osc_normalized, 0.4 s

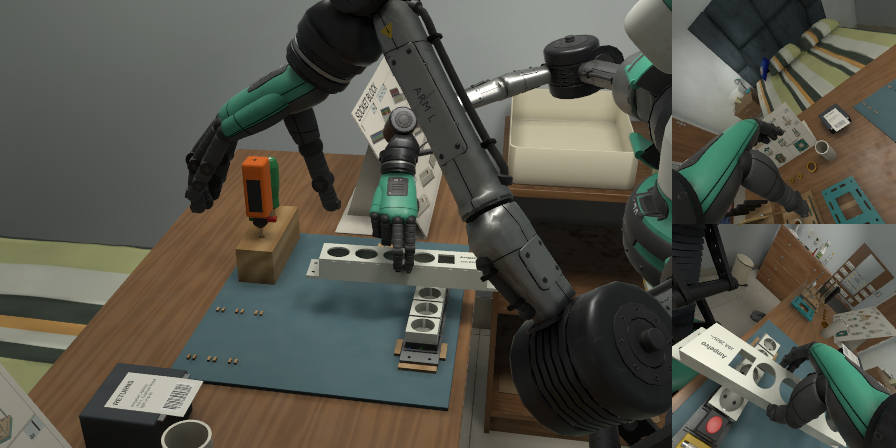R 434 -219 114, 0 7 -100, -8 99 7, 54, tips 15 12 125, 24 81 125, 7 81 125, -10 42 56, -22 42 51. L 496 299 462, 0 0 -100, -100 0 0, 96, tips 15 12 123, 21 -106 124, 4 -106 125, -13 -107 122, -28 -104 102. Base. Camera 286 948 775, 20 -87 -45, -98 -20 -3

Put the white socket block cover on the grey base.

[-0.068, -0.005, 0.011, 0.019, -0.002, 0.579, 0.18, 0.000, 0.000, 0.000, 0.000, 0.000, 0.000, 0.000, 0.000, 0.000, 0.000, 0.000, 0.000, 0.000, 0.000, 0.000, 0.000, 0.000, 0.000, 0.000, 0.000, 0.000, -1.00, 0.000, 0.000, 0.000, 0.000, 0.000, 0.000, 0.000, 0.000, 0.000, 0.000, 0.000, 0.000, 0.000, 0.000, 0.000, 0.000, 0.000, 0.000]
